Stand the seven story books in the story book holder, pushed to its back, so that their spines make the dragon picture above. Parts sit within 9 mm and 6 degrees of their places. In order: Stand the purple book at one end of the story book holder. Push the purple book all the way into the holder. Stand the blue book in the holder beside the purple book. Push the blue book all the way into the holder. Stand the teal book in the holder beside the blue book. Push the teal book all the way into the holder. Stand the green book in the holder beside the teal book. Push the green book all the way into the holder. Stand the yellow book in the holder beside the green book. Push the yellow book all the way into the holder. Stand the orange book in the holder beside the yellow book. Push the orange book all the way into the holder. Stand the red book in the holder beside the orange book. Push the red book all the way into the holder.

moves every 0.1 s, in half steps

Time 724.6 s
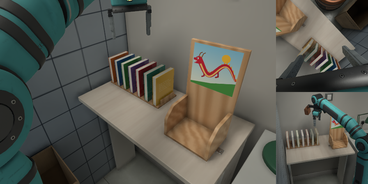C534 R493550411500600500402500482110

R498498498
B497505500
B490516500
B481529500
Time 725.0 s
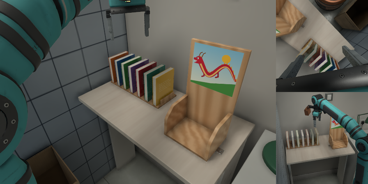C534 R491550409500600499402499482110

B476538500
B476539500
B481531500
B489517500
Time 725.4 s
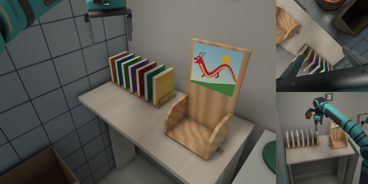C534 R477549397500600500402500482110

hold
hold
hold
hold
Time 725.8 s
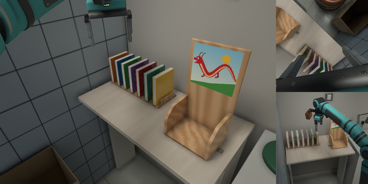C534 R477550396500600500402500482110

hold
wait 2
E504501
E520506
E538512
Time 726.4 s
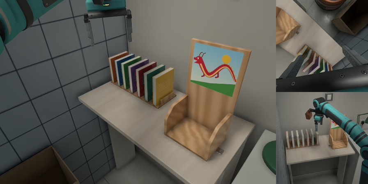C534 R477550396500600500402500482110

E545514
E534511
hold
hold
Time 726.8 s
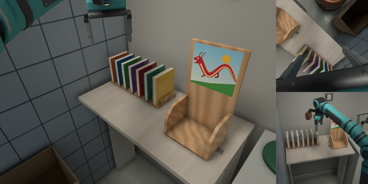C534 R477550396500600500402500482110

hold
hold
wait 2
R496500499500492500500
R493504503500482500500
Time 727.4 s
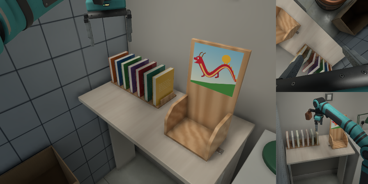C534 R477550396500600500402500481110

R486516511500454500500
R479530522502428498460
R471550535502402499460
R473566549502388496460
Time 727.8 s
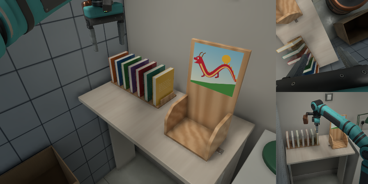C534 R473556400500600501419501441074

R487580574500382496460
R511584600501380496474
R539588625500378497500
R558588644500378496500
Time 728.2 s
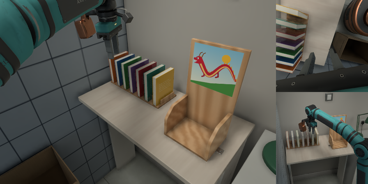C534 R476570418502600502478502403040

R570588654501378496500
R572586658499380494500
R573582655500386494500
R573580650499396494500
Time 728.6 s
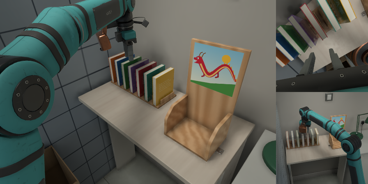C534 R487584442503600503538501408040

R570568630500424496500
R563554605499452497500
R546532568501476498500
R528516538
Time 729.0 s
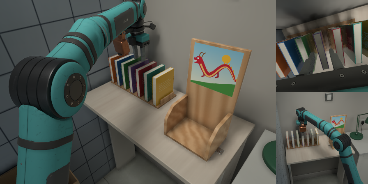C534 R498594462503600503568500427040

R513504515501498499500
hold
hold
hold
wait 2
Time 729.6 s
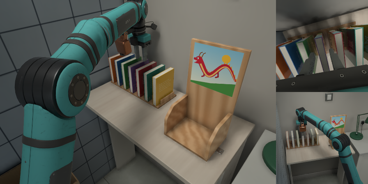C534 R500595464504600504569500428040

hold
R498494496
R497494494
hold
hold
R497496497
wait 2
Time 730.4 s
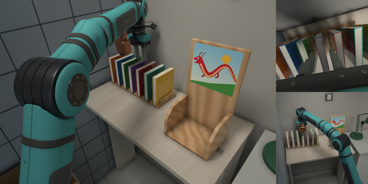C534 R499595463504600504569500428040

R500514500
R500534503
R500552503
R499558501
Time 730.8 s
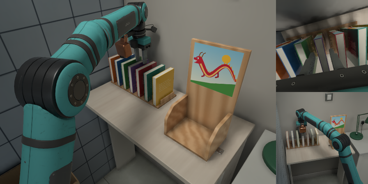C534 R499599464504600503569500428040

R499544499
R497526497500500500460
R498508496
hold
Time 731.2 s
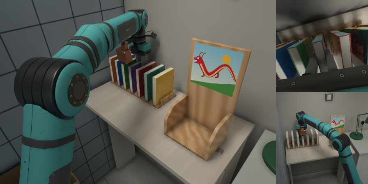C534 R499606464504600503569500428022

hold
hold
R497492497
R494482494
R478462479
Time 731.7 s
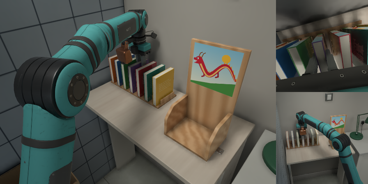C534 R499606464504600503569500428022

R461444460
R433444434
R413454414
R401474401500502500500
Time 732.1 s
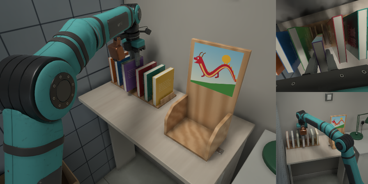C534 R490598455504600504569500428022

R400484391501510501500
R415492372500532503500
R432494350500558506500
R459494322499586507500
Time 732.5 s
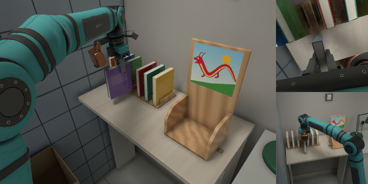C534 R475597435504600504557501418022

R483494300500604507500
R503496290499616506500
R521496294498620506500
R545496315497622506500
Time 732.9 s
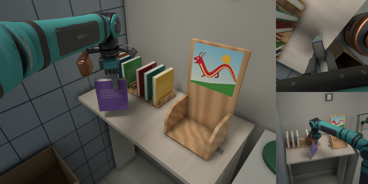C534 R474597401502600502497502400022

R570496337498622504500
R594496359497622503500
R607496371497620503500
R612496375497620502500
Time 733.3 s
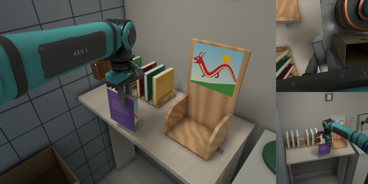C534 R488597376500600500432500427022

R615496377496620501500
R615500376496622499500
R617506379496622500500
R617516380494622498500
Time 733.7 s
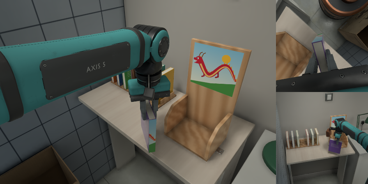C534 R507598355498600499401498490022

R615524383494620499500
R604526396494612498500
R588524411493602498500
R562516437495576498500
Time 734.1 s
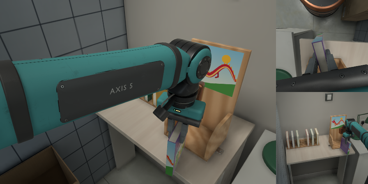C534 R525602337496600497416498554022

R537508462496548498500
R517500483499522498500
hold
hold
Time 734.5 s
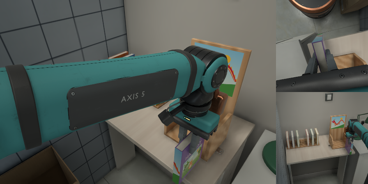C534 R529604332496600496430500571022

hold
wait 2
R504496501
R510496507
R523498520
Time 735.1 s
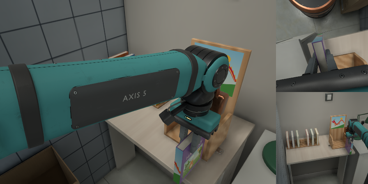C534 R530604333496600496429500571022

R537498534
R552500544
R561502549
R560504551
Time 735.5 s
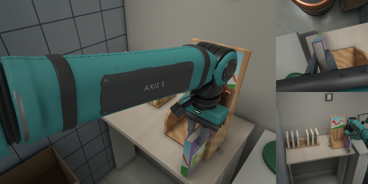C534 R538604340496600496429500571022

R552504547
R538500535
R523498520
R510496507
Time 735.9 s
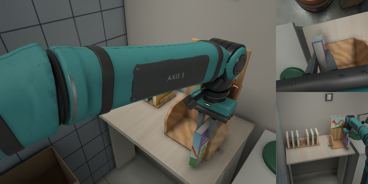C534 R545605347496600497429499571022

R503498500500500497512
hold
hold
hold
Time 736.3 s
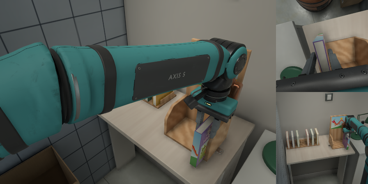C534 R546605347497600497429500571034

R497498497
R489498489504500496500
R477498477511500489500
R459500459524500476500
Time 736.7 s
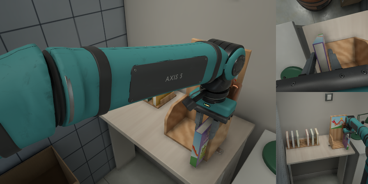C534 R545606346499600498429500571034

R445502445535500465500
R441512441547500453500
R450528451558500442500
R466544466564500436500
